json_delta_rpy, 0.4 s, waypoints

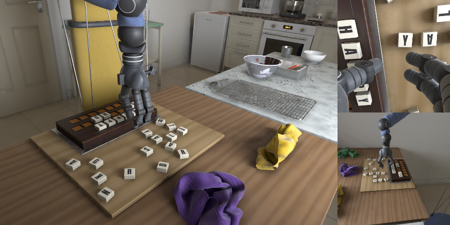R 709 -265 83, 1 0 -100, 100 3 1, 36, tips 0 -30 177, 15 28 178, -15 28 178. Base. Camera 1334 -627 475, -69 56 -46, 61 79 4

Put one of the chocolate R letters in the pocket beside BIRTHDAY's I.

{"arm": {"position": {"x": 152.9, "y": 52.0, "z": -23.8}, "rotation": {"roll": -0.1, "pitch": -0.3, "yaw": -19.2}, "grip": 0.24, "index": {"index_x": 0.0, "index_y": 0.3, "index_z": -0.1}, "middle": {"middle_x": 0.0, "middle_y": 0.3, "middle_z": -0.1}}}
